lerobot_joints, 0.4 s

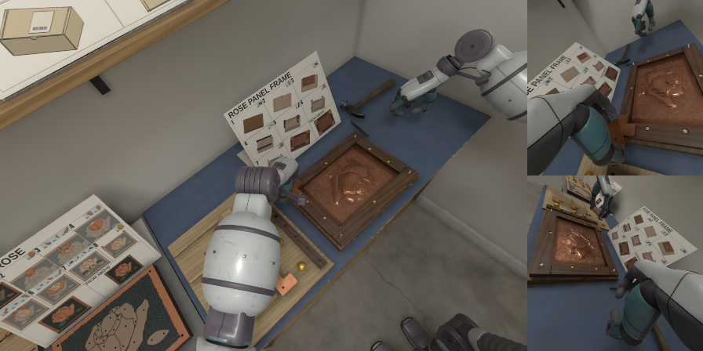R joints 33 32 -6 88 63 -86 -51, 682 -345 906, 0 0 -100, 53 85 1, 11, tips 24 36 133, 26 81 135, 8 54 93. L joints 53 46 -54 99 65 -57 -10, 682 160 916, 1 0 -100, -64 77 -1, 55, tips 21 -19 153, 30 -94 154, 5 -95 154. Torso joints 557. Base. Camera 341 328 1607, 52 -16 -84, -52 -84 -16
{"right_j1.pos": 33.3, "right_j2.pos": 32.3, "right_j3.pos": -5.6, "right_j4.pos": 87.9, "right_j5.pos": 63.3, "right_j6.pos": -85.6, "right_j7.pos": -50.5, "right_grip.pos": 9, "right_thumb_x.pos": 24.0, "right_thumb_y.pos": 35.8, "right_thumb_z.pos": 133.2, "right_index_x.pos": 25.9, "right_index_y.pos": 80.9, "right_index_z.pos": 135.1, "right_middle_x.pos": 8.5, "right_middle_y.pos": 54.0, "right_middle_z.pos": 93.0, "left_j1.pos": 52.9, "left_j2.pos": 45.9, "left_j3.pos": -53.8, "left_j4.pos": 99.0, "left_j5.pos": 65.3, "left_j6.pos": -56.6, "left_j7.pos": -9.6, "left_grip.pos": 46, "left_thumb_x.pos": 21.2, "left_thumb_y.pos": -19.1, "left_thumb_z.pos": 152.9, "left_index_x.pos": 29.7, "left_index_y.pos": -93.8, "left_index_z.pos": 154.5, "left_middle_x.pos": 5.5, "left_middle_y.pos": -94.7, "left_middle_z.pos": 154.3, "t1.pos": 557.1, "forward.pos": 0.0, "left.pos": 0.0, "turn_left.pos": 0.0}

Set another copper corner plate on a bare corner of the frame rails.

{"right_j1.pos": 33.2, "right_j2.pos": 32.3, "right_j3.pos": -5.6, "right_j4.pos": 87.9, "right_j5.pos": 63.3, "right_j6.pos": -85.5, "right_j7.pos": -50.6, "right_grip.pos": 10, "right_thumb_x.pos": 23.7, "right_thumb_y.pos": 35.4, "right_thumb_z.pos": 133.5, "right_index_x.pos": 25.7, "right_index_y.pos": 80.9, "right_index_z.pos": 135.1, "right_middle_x.pos": 8.5, "right_middle_y.pos": 54.1, "right_middle_z.pos": 93.1, "left_j1.pos": 49.1, "left_j2.pos": 37.0, "left_j3.pos": -54.9, "left_j4.pos": 109.4, "left_j5.pos": 37.5, "left_j6.pos": -66.6, "left_j7.pos": 25.3, "left_grip.pos": 33, "left_thumb_x.pos": 22.3, "left_thumb_y.pos": -37.9, "left_thumb_z.pos": 150.0, "left_index_x.pos": 29.1, "left_index_y.pos": -82.2, "left_index_z.pos": 152.5, "left_middle_x.pos": 5.7, "left_middle_y.pos": -88.4, "left_middle_z.pos": 153.0, "t1.pos": 557.0, "forward.pos": -0.2, "left.pos": -0.1, "turn_left.pos": 0.0}
